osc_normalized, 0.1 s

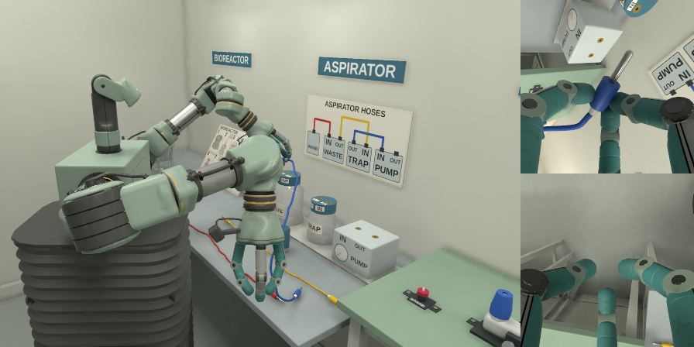R 420 -449 251, 0 -26 -97, 0 97 -26, 25, tips 0 -20 147, 18 10 147, -18 10 147. L 531 92 352, 74 1 -67, 5 100 7, 10, tips 0 11 143, 21 -9 145, -6 0 144. Base. Camera 378 -1058 679, 6 95 -31, 100 -6 2

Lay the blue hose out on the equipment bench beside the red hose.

[0.002, 0.002, 0.000, 0.000, 0.000, 0.000, 0.65, 0.000, 0.000, 0.000, 0.000, 0.000, 0.000, 0.000, 0.000, 0.000, 0.002, 0.002, -0.001, 0.000, 0.000, 0.000, 1.00, 0.000, 0.000, 0.000, 0.000, 0.000, 0.000, 0.000, 0.000, 0.000, 0.008, -0.056, 0.090]
